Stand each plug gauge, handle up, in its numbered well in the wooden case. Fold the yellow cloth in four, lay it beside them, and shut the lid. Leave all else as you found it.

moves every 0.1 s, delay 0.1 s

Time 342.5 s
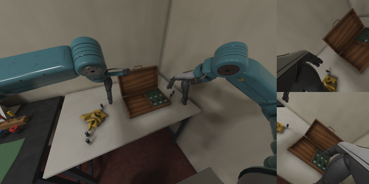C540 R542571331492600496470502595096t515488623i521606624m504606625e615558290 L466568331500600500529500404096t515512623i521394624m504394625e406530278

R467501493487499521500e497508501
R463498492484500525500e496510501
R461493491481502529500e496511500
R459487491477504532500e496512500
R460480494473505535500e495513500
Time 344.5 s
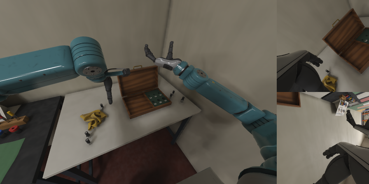C540 R525529370490448585401509494096t515488623i521606624m504606625e609573290 L466568331500600500529500404096t515512623i521394624m504394625e406530278

R507527508453499538500e501493503
R504531503454501536500e501495503
R501532499456502534500e500494504
R498534494457504531500e499494505
R497535491459506528500e498496505
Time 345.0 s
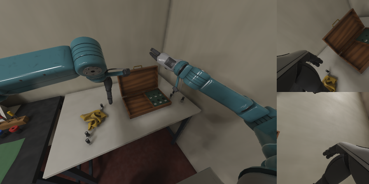C540 R529547374499528596419443516096t515488623i521606624m504606625e609569291 L466568331500600500529500404096t515512623i521394624m504394625e406530278

R495535489462506524500e496498505
R494533488466506519500e495500506
R494529487470506514500e494500507
R494525487475506510500e494501506
R494520488480505507500e494501505
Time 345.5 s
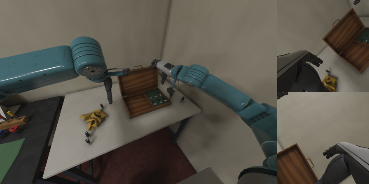C540 R526567367485579560450442564096t515488623i521606624m504606625e608568294 L466568331500600500529500404096t515512623i521394624m504394625e406530278

R495516489484503504500e495501504
R496512492489502503500e497500503
R498506495493501502500e498500502
R500502498e499500501
hold
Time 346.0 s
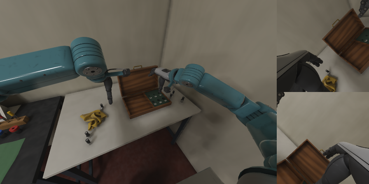C540 R523575361481590538459457580096t515488623i521606624m504606625e605569296 L466568331500600500529500404096t515512623i521394624m504394625e406530278

R500500500
hold
hold
hold
Ri501500500
Rm501500500
Ri502500500m502500500
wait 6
Li501500500
Lm501500500
Li502500500m502500500
hold
hold
hold
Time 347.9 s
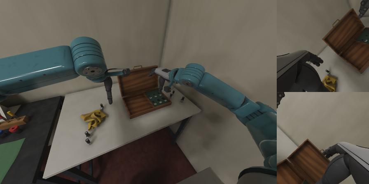C540 R523575361480591538458458581096t515488623i523606624m506606625e605569296 L466568331500600500529500404096t515512623i523394624m506394625e406530278

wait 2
R505503501499501500500t500504501i501493501m500496500 L494503498t500496501i501507501m500504500
R512507503498502499500t500509501i501487501m500490500 L487508496500499500500t500491501i501513501m500510500
R524514505497504499500t500511501i500486501m500488500 L475515493501497500500t500489501i500514501m500512500
R535520506495506499500t500513500i500488500m500488500 L463522489501496501500t500487500i500512500m500512500
R544525508494508499500t500512500i500489500m500488500 L454527486501495501500t500488500i500511500m500512500
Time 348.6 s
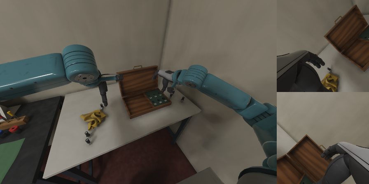C540 R533581362483592534463462585078t515500624i524590626m506594625e611566291 L455574328500600501533501405078t515500624i524410626m506406625e397534274

R549528509493508498500t500512500i500489500m500488500 L449530485501494501500t500488500i500511500m500512500e461516469
R552530510493509498500t500513500i500491500m500488500 L448531484501494500500t500487500i500511500m500512500e463515465
R552530510493509498500t500505500i500495500m500495500 L448531482500494500500t500488500i500511500m500512500e466516462
R552529510493509498500t500504500i500497500m501495500 L449531479500494501500t500489500i500505500m500511500e467516458
R552529510492509498500t500498500i500499500m501500500 L450531475501494501500t500497500i500504500m500505500e471514455
